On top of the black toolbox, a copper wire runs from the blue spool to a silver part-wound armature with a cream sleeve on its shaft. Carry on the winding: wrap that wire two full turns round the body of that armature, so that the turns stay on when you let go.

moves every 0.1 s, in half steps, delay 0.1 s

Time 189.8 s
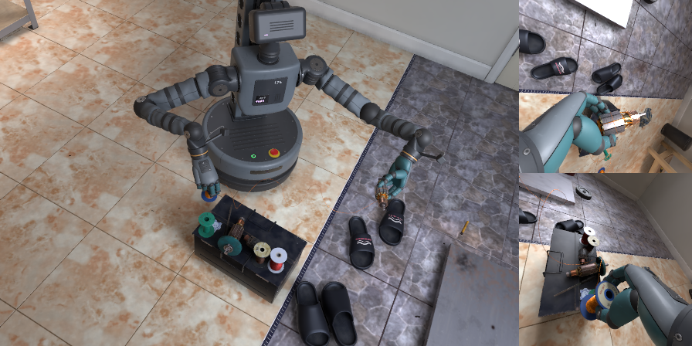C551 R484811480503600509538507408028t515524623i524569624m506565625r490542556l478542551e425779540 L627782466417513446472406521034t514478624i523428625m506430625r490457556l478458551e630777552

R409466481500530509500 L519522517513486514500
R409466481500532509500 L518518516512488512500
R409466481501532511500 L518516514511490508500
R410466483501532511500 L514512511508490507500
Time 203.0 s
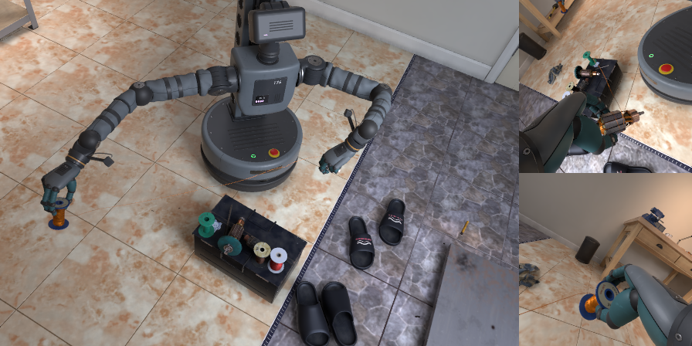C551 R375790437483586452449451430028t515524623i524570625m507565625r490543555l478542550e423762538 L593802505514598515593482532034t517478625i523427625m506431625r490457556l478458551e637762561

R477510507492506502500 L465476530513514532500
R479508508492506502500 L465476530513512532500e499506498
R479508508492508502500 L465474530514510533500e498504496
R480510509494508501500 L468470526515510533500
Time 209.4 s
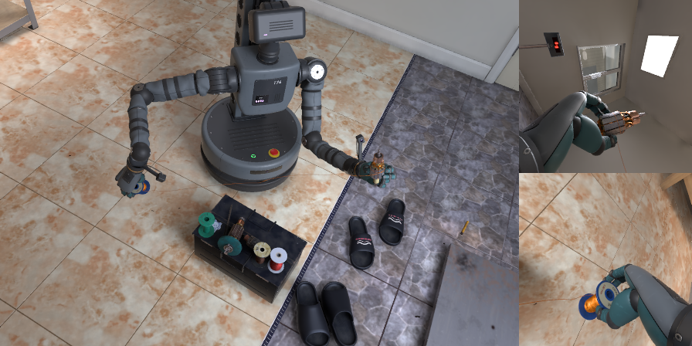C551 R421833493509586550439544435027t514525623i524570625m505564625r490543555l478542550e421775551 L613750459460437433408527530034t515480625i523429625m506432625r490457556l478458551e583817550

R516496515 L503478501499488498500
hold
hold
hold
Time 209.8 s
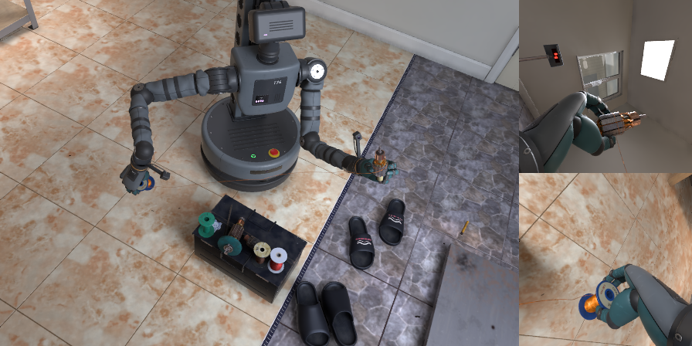C551 R424832495510584554440548436027t514525623i524570625m505564625r490543555l478542550e421776552 L613747459464438431407528523034t512480624i523430625m506431625r490457556l478458551e580815547

R500492500496492497500 L500496500
R501484497494484496500 L500494500
R503478496491476495500 L501490502
R505472496490470494500e499506516 L501490502e515500504
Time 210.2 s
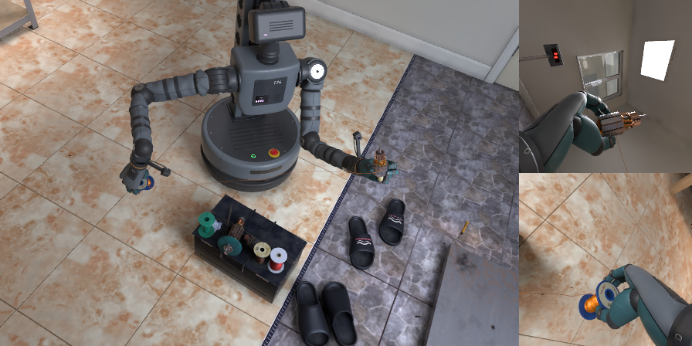C551 R424830495507585552446547430027t514525623i524570625m505564625r490543555l478542550e421777553 L613746459464438431407528523034t512480624i523430625m506431625r490457556l478458551e580815547

R504468494489466492500 L499490503e517500503
R504468494488466493500 L501492502e510500502
R506470495488466493500 L501490502502502499500e509498500
R506470495489466492500 L501488502
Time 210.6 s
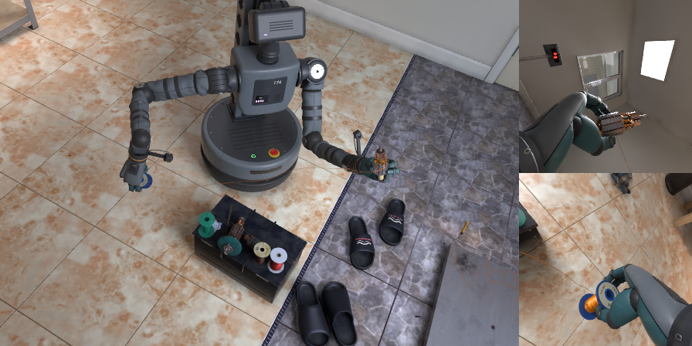C551 R424824493500589545469543415027t514525623i524570625m505564625r490543555l478542550e421779557 L613745459464438431407528524034t512480624i523430625m506431625r490457556l478458551e583815548

R504470494489466492500 L499488503
R505470496488468493500 L499492503
R505468496488468493500 L502492504501500497500t508463488
R506468495488466494500 L502490504501502497500
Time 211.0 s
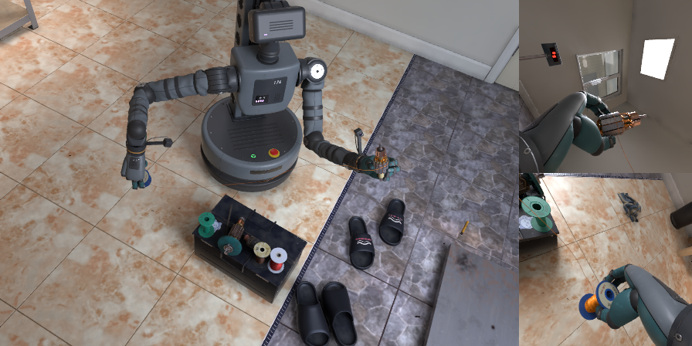C551 R425818491495593536494536407027t514525623i524570625m505564625r490543555l478542550e422781559 L613744459463438430407528525034t512480624i523430625m506431625r490457556l478458551e584815548

R506468495488466494500 L501490502502502499500
R505470496490466494500 L499490503502502499500t505463488m500516494
R505470496490466494500 L500490504501502497500
R506468495488466493500 L500490504501502497500
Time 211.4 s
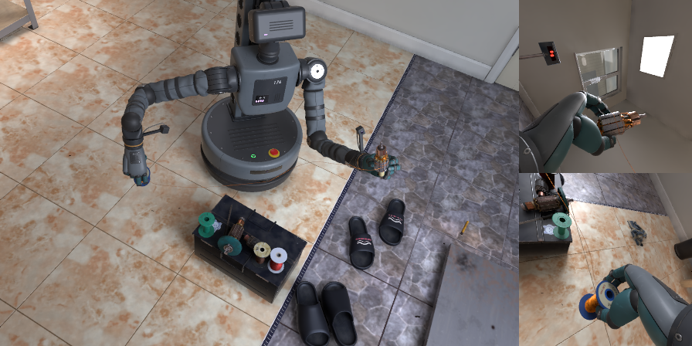C551 R427811489491596525524527407027t514525623i524570625m505564625r490543555l478542550e422783559 L613742460460440430408530527034t512480624i523430625m506431625r490457556l478458551e588815549

R506468495488468493500 L502490504501502497500
R506468495488468494500 L502490504503502496500
R507468497488466494500 L500490504503502496500
R507466497488466494500t503525493m501488495 L500490504501502497500
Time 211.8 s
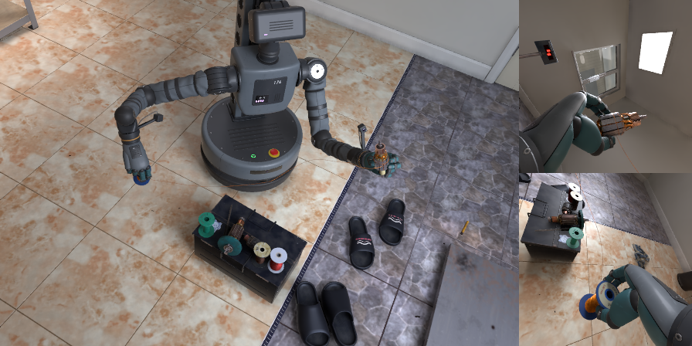C551 R428805488491598516545518413027t514525623i524570625m505564625r490543555l478542550e422783558 L613741460458443430410532528034t511480624i523430625m506431625r490457556l478458551e592815550

R506466495488466494500 L500490504503502496500
R506466495488466494500 L501490506503502496500
R506464495488466494500e495480485 L501490506503504496500
R508462494488466494500e495476485 L501490506503504496500
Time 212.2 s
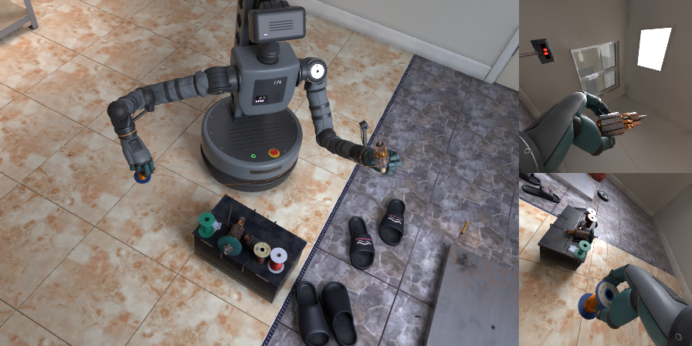C551 R429798486493600505567508427027t516525623i524570625m506564625r490543555l478542550e422781555 L613739461455445430411533531034t511480624i523430625m506431625r490457556l478458551e597814551

R511462495488466494500 L502488508504504494500
R511460495487468495500 L499490507506504493500
R512456492487468495500 L500490509506506493500
R515448490489468496500 L499490512505508491500e560478525
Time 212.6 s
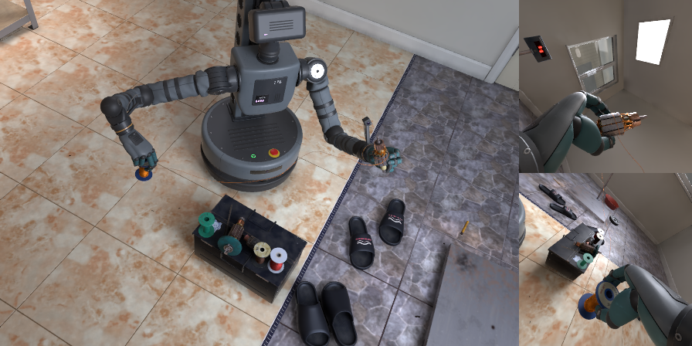C551 R432789484498600494584499446027t516524623i524570625m506564625r490543555l478542550e421777551 L612738462450450429414536535034t511480624i523430625m506431625r490457556l478458551e605812555

R525436488490474498500 L499490516509510487500e579464536
R533426486490482498500 L499490521513514481500e594446548
R544426490490490502500 L497490526516518477500
R553434495493496508500 L493494528517520476500
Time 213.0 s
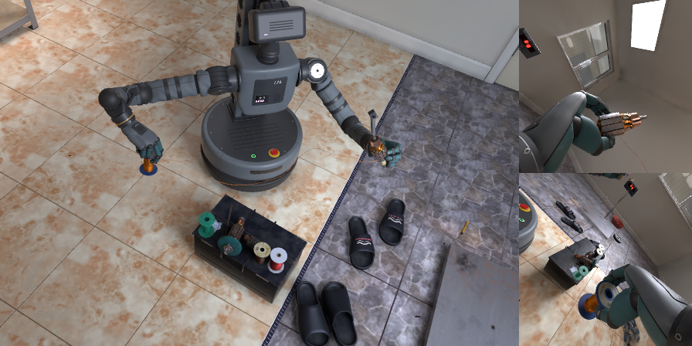C551 R438775481501599486592494462027t516524623i524570625m506564625r490543555l478542550e421769545 L611737465439462431422543546034t511480624i523430625m506431625r490457556l478458551e620805562

R559442499494500512500 L490492529517518476500
R563448501494502512500 L490494529519518475500
R563454506494502512500 L489494528519520475500
R563460506494500512500 L489494528517518476500e529436528
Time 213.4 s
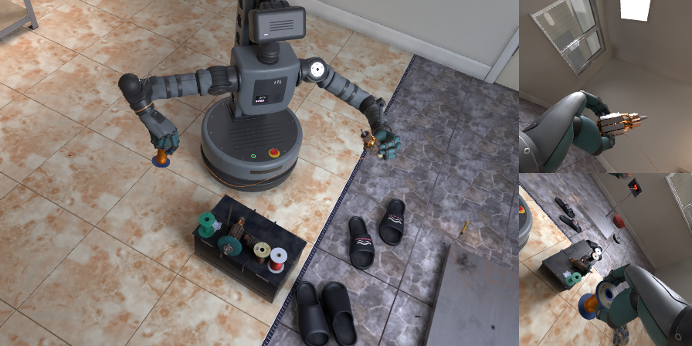C551 R451763481493598481592500462027t516524623i524570625m506564625r490543555l478542550e422761541 L607737472424485437439548563034t511480624i523430625m506431625r490457556l478458551e636788574

R563464506494500512500 L488494526517518474500
R563468508494500512500 L487496524518518474500
R563472508495500509500 L487494524519518475500
R563478508497500508500 L486494522517520476500
